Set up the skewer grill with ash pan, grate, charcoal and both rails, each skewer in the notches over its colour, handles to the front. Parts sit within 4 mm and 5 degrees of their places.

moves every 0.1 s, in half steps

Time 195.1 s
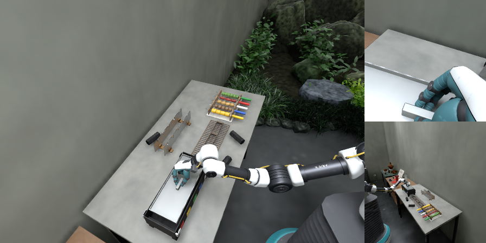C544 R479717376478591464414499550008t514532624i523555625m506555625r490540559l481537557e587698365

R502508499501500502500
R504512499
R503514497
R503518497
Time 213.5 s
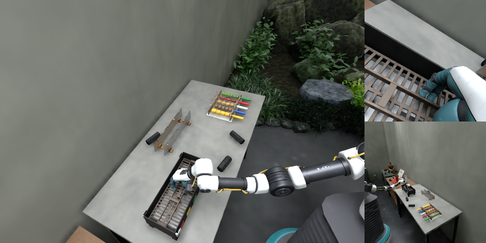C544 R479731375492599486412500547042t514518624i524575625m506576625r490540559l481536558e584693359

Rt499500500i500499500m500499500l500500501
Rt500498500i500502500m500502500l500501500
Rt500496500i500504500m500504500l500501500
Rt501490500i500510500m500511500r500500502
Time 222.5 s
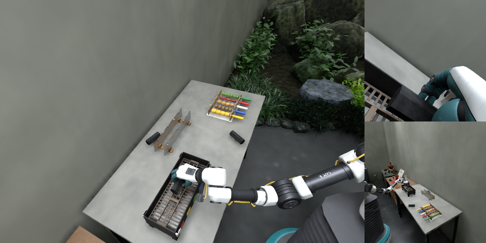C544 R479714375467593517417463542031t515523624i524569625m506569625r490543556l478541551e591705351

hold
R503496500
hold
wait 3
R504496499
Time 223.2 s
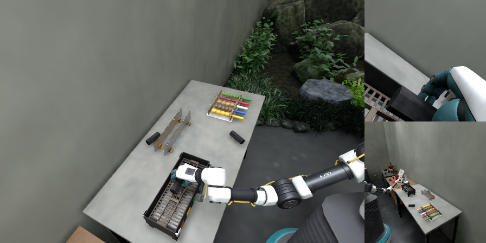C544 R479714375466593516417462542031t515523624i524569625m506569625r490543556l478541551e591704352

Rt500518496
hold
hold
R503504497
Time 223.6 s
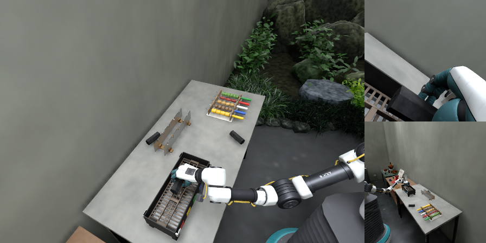C544 R479714375466593516417462542031t514523624i524568625m506569625r490543556l478541551e591705352

R502516499
R503526500499500498500
R501524502
R502518499
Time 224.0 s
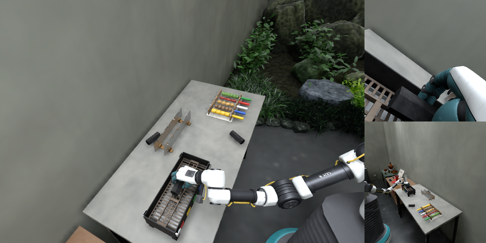C544 R479719375467593516417463542031t514523624i524568625m506569625r490543556l478541551e592706352

R502516499
R503512497
R503512497
R503512497
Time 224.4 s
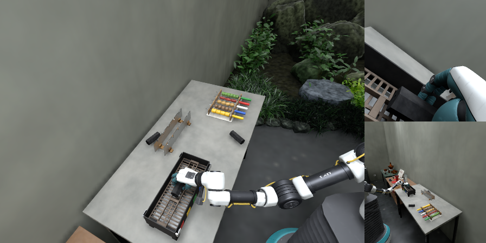C544 R479723375467593516417463542031t514523624i524568625m506569625r490543556l478541551e593707352

R503514497t502518496
R502512499
R502510499
hold
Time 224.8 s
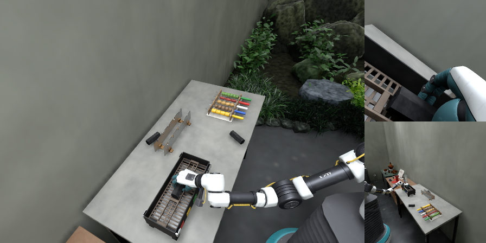C544 R479726375467593516417463542031t515523624i524568625m506569625r490543556l478541551e593708352

hold
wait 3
Rt501509498i499496499m500496499
Rt500501500i500499500m500499500
R502492499t500498500i500502500m500502500
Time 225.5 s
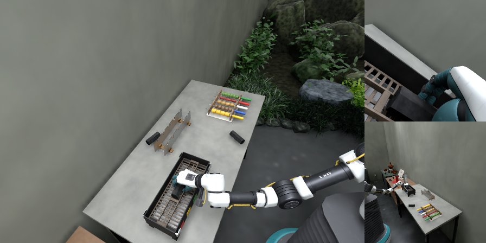C544 R479726375467593516417463542033t515521624i523569626m506569626r490543556l478541551e593708352

Rt500496500i500504500m500504500
R503490497t500491500i500512500m500511500r500499502l500499501
R503490497t500487500i500513500m500513500r501497503l501497503
R503474497t501491500r500498506l501498505
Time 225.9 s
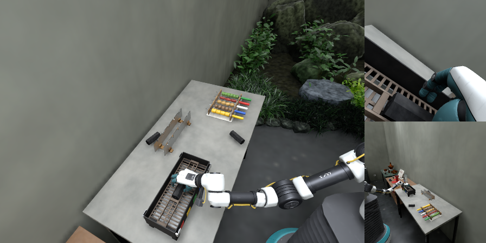C544 R479725375467593516417463542053t514512625i524580626m506580626r490541558l478540552e593708352

R503452500500498500500t501497500r500499504
R508422506500492500500t500501500
R518406519500486500500t500502500r500500502l500500502
R539412540502478499500
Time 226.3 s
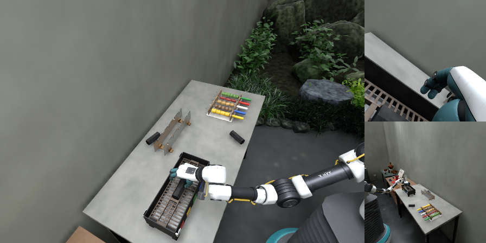C544 R480713377466593514415463538059t515509625i524583626m506584626r490540562l478539556e592706354

R557432562502474499500r500500502l500500502
R570464577502470499500r500500502l501500502
R575486586500466500500r500500502
R576510588499464498500r500500502
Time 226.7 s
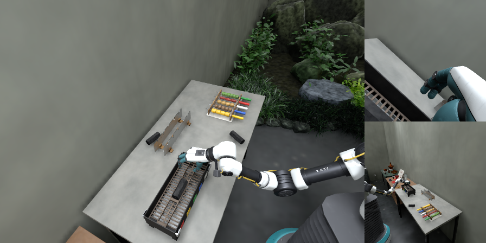C544 R492704391464593508409463520059t515510625i524583626m506584626r490540565l479539559e597712370

R578520586499462498500l500500501
R575528583500460497500
R575528583499460498500
R574530582499460498500
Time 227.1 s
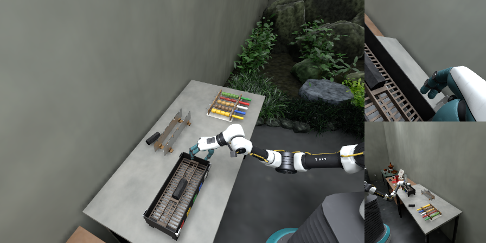C544 R507710408464593499407464495059t515510625i524583626m506584626r490540566l479539560e614715400

R574532582499460498500
R572532583499460498500
R572532586499460498500
R573532587497462500500
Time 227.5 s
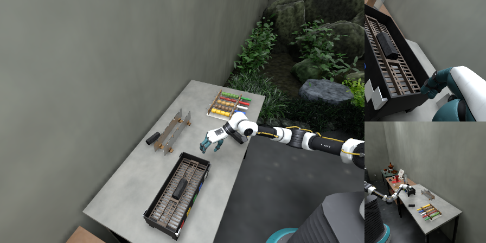C544 R521717424467594490411466469059t515510625i524583626m506584626r490540566l479539560e634702426

R575532589497464500500
R575530589499468498500
R574528584500468500500
R572528583500470500500
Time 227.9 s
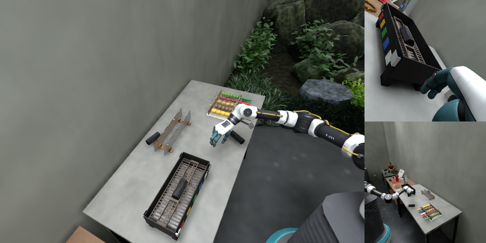C544 R536724441471594482421466449059t515510625i524583626m506584626r490540566l479539560e642687436

R571528579500474500500
R564526569499478498500
R552522553500484500500
R530512527
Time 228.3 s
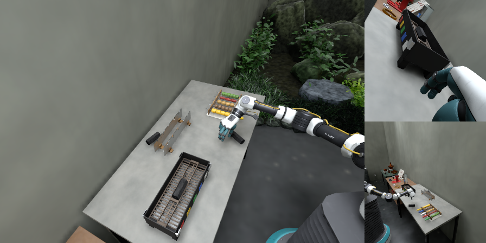C544 R548730456474594477430465438059t515510625i524583626m506584626r490540566l479539560e639685436

R514502507502496499500
hold
hold
R503496497
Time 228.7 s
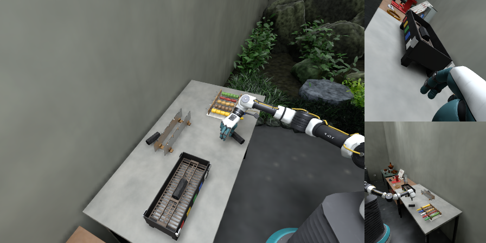C544 R549730457475594477431466437059t515510625i524583626m506584626r490540566l479539560e638686435

B500500495
B501500480
B503499462
B504498451
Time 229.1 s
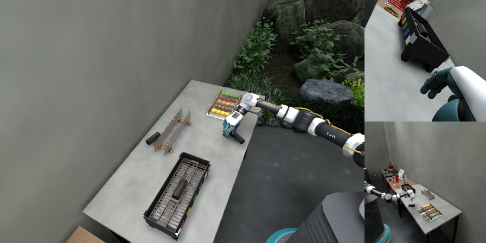C544 R557730463474594479427466441059t515510625i524583626m506584626r490540566l479539560e644686437

B504498451
B503499460
B502500478
hold
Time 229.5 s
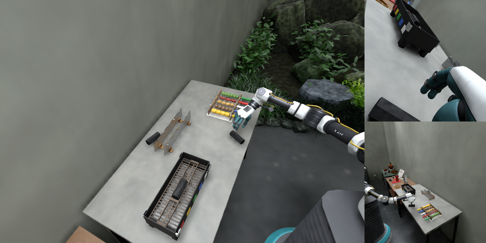C544 R573731476471594482421466449059t515510625i524583626m506584626r490540566l479539560e657686440

hold
hold
hold
R505512491t500503500i500497500m500496500
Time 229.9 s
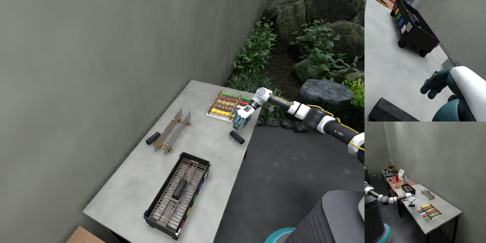C544 R573730476471594482421466449059t515510625i524583626m506584626r490540566l479539560e656686440

R504528485t500505500i500495500m500495500
R503544481
R497550482i500499500
R493550484500498500500t500508499i500496500m500495499r500500498l500501498
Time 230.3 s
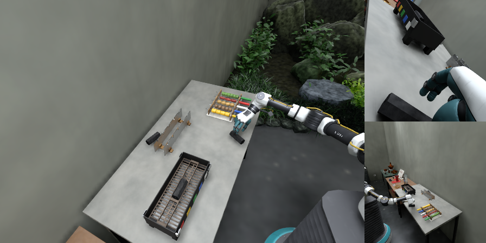C544 R573739473471594482421466449050t515515625i524579626m506579626r490540566l479539560e657689438

R489544485t500502500i500498500m500498500r500499500l500501500
R489534488t500499500i500500499m500501500r500500501
R493524489i500501500m500502500l501500501
R498510493i500501500
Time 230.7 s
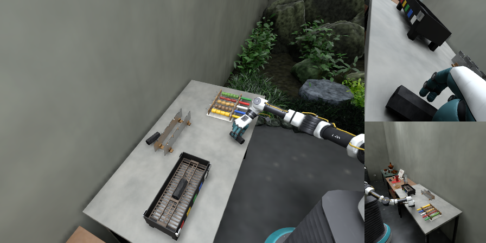C544 R570747471472594481421466448047t515516624i524578625m506578625r490540566l479540560e652694436

hold
hold
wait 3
R504494495
hold
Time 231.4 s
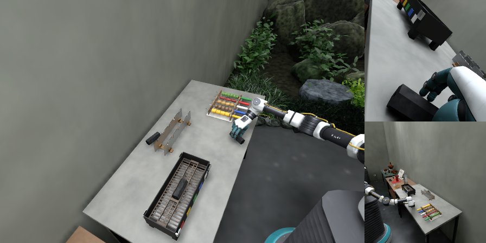C544 R570747471472594481421466448048t515516624i524578625m506578625r490540566l479540560e651694435

hold
hold
Rt500505500i500495500m500495500
hold
Rt500505500i500495500m500495500
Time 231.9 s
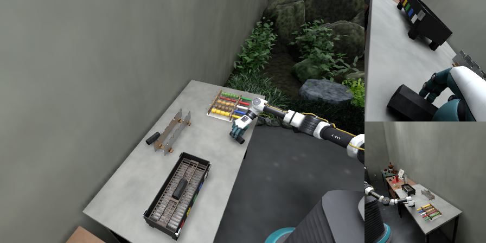C544 R570747471472594481421466448041t515519625i524574625m506574625r490540566l479540560e652694435

Rt500504500i500495500m500495500
Rt500504500i500495500m500495500
Rt500504500i500499500m500498500
Rt500504499i500499499r500500499
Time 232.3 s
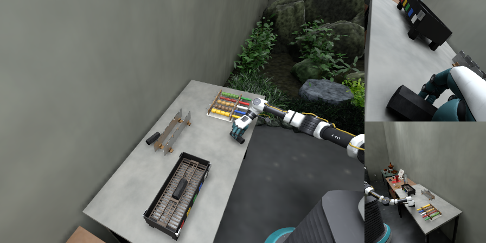C544 R570747471472594481421466448034t515521625i524571626m506570625r490540566l479540560e652694435

Rt501511498i499496499m500496499r500500497l500500498
Rt501517496i499492498m500493497
Ri499491498m500492497r500500497l500500497
Rt501517496i499490498m500491497r500500497
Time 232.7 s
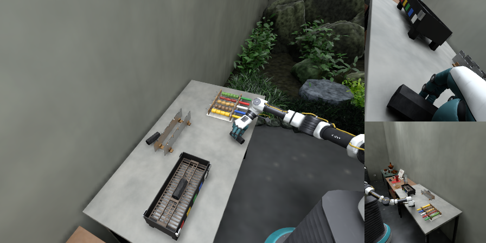C544 R570747471472594481421466448032t515523624i523570625m506570625r490540562l479540557e652694435

Rr500500497l501500498
Rr500500497l501501498
Rr500500497l500501498
hold
R503492497r500501497l500500498
R501470496500502500500
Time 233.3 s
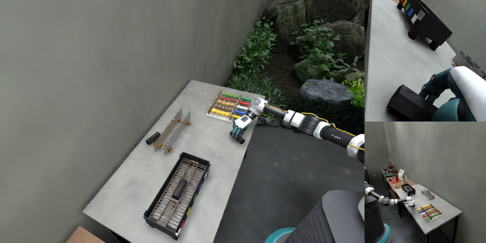C544 R570747471472594481421466449032t515523624i523570625m506570625r490541558l479541553e652694435

R498444493500506500500l500501498
R490416484500510500500
R478404471501516498500r499501499l500501499
R456408452500520497500
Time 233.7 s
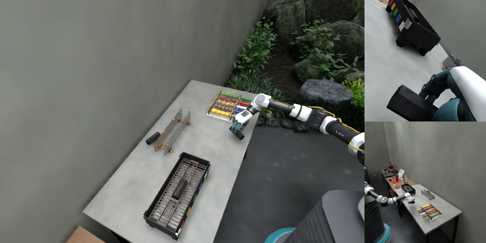C544 R567732468471594484417467455032t515523624i523570625m506570625r490542556l478542552e661687439

R440420438500524497500
R426440429500528497500r500502499
R420452424500530497500
R416462420500532497500
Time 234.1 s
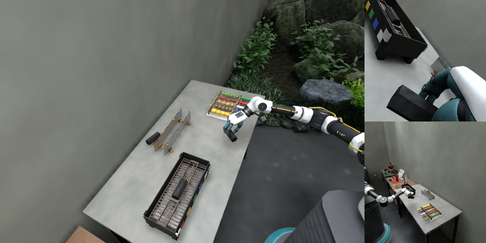C544 R552721455471595489409470471032t515523624i523570625m506570625r490543556l478542551e662687440

R413466421500532497500
R413468421500534497500
R411470422501536496500
R413470421501538496500
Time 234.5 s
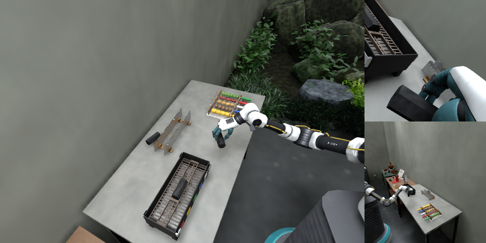C544 R534715440472596496404472493032t515523624i523570625m506570625r490543555l478542551e644707426

R413470421501536496500
R416472423501536496500
R414472422501534493500
R415474420501534493500
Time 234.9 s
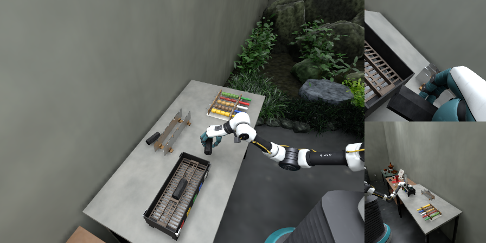C544 R517710425475597501405475517032t515523624i523570625m506570625r490543555l478542551e617714400

R415472420502532494500
R415476420502530494500
R414480422501526496500
R420498427501522496500
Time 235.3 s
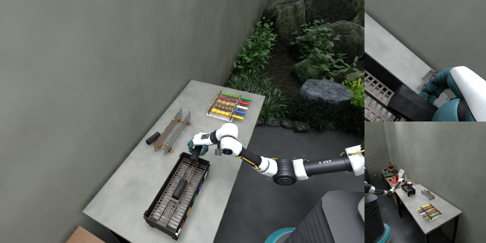C544 R500706410479598506409478535032t515523624i523570625m506570625r490543555l478542551e599705377

R429520435503520497500
R454540456503514497500
R477546475501510498500
R495532493
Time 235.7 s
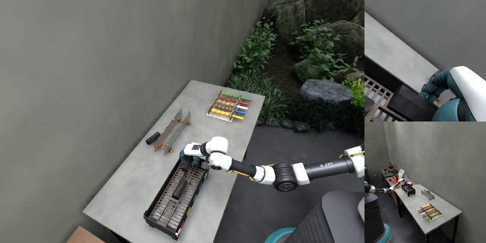C544 R491713402482598508412480544032t515523624i523570625m507570625r490543555l478542551e593699368

hold
hold
R504498498
R503498497
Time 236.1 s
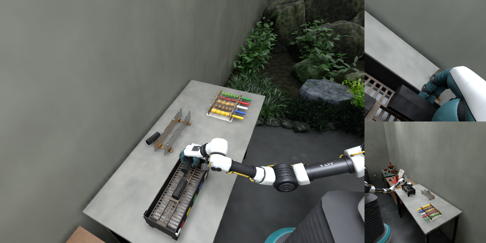C544 R491714402481598509412480544032t515523624i523570625m506570625r490543555l478542551e594700367

hold
hold
R501496498
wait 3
R503506500500500503500
R506518500t503517496i500492499m499492498
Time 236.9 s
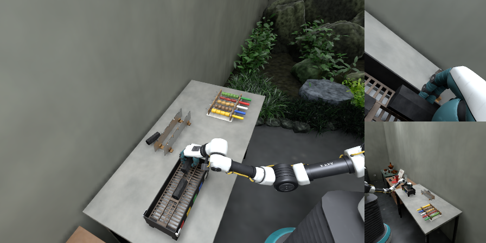C544 R491715402481598509412479544032t515523624i523570625m507570625r490543555l478542551e594700367

R507526498500500503500
R506524500
R504522498500500503500
R504518498
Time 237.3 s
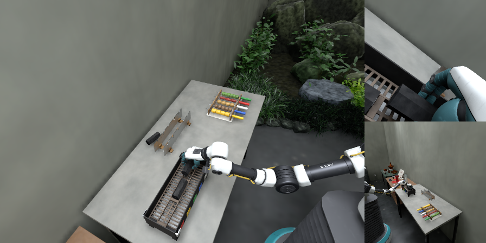C544 R492721402479597509413478544032t516523624i524570626m506570625r490543555l478542551e596704367

R503512497
R503510497
R503512497t500517496i499491498
R503514497
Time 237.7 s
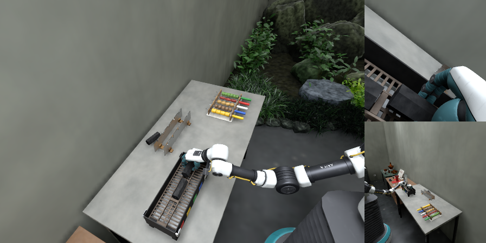C544 R492724402479597509413477544032t516523624i524570626m506570625r490543555l478542551e597706367

R501514498
R501510498
hold
R503500497
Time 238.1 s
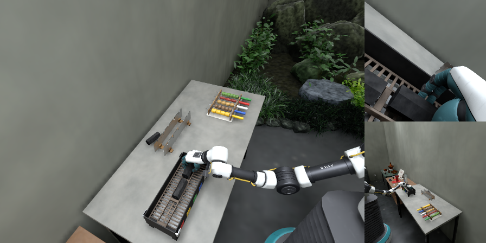C544 R492727402479597508413477544032t516523624i524570626m506570625r490543555l478542551e598706367

hold
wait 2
Rt501513497i499493498m500494498
R501492498t500504499i500498499m500498499
Rt500499500i500501500m500501500
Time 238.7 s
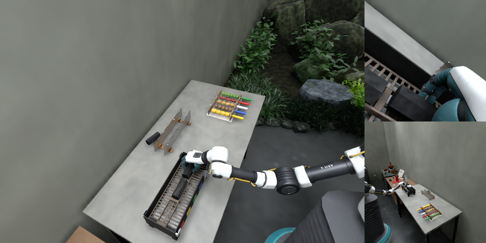C544 R492727402479597508413477544033t515523624i524570625m506570625r490543555l478542551e598706367

R503490497t500497500i500503500m500503500
R504492498t500496500i500505500m500505500
R503488497t500487500i500513500m500512500r500498504l501498502
R501474498t500487500l500499503
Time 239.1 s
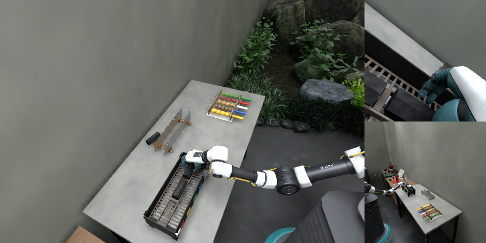C544 R492726402479597509413477544046t515516625i524577626m506577626r490543556l478541552e598706367

R504452501500502500500t500492500i499507500r500498507l500498506
R516430519497506497500t500499500r500500504
R530422539495510496500t500502500r500500502l500500503
R551442564494514495500r500500502l501500502
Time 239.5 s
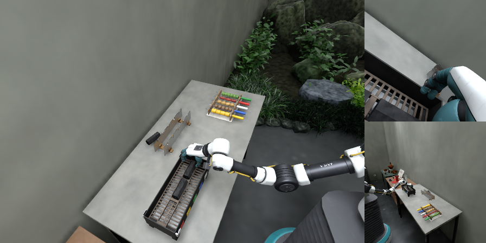C544 R494715406480598508414479547060t515509625i523584626m506583626r490541563l478539558e596703370

R563470583492518494500i500499500
R573492593491522492500r500500502
R572498595491522489500r500500502l500500501
R573502593491524489500
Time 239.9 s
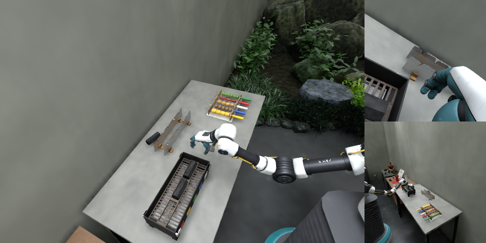C544 R508712423486599504421486559058t515510625i523583626m506583626r490541565l479539559e600705381

R570498594491524489500r500499501
R571500592488526490500
R572500595488526490500
R572502595489528488500
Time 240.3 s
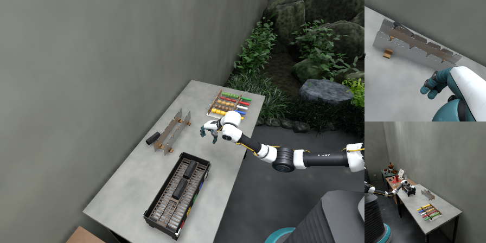C544 R522713442493600498432497573058t515510625i523583626m506583626r490540566l478539560e605705395

R572500595489528488500
R571500592489528488500
R573500593489526491500
R573502593489526491500
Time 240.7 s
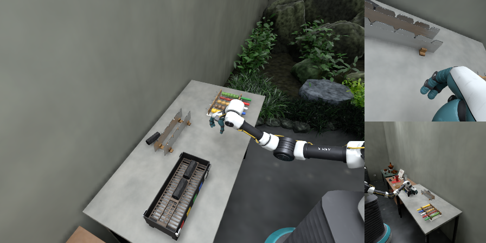C544 R536714461500600491447508584058t515510625i523583626m506583626r490540566l478539560e611701408

R573500596491524489500
R572500595491524489500
R571500592492522491500
R571500592492520494500
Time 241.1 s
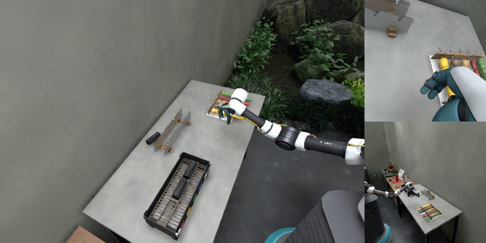C544 R550715480504598483462517591058t515510625i523583626m506583626r490540566l478539560e615693418

R571500589492516494500
R563500577495514493500
R550500561498510496500
R531498534
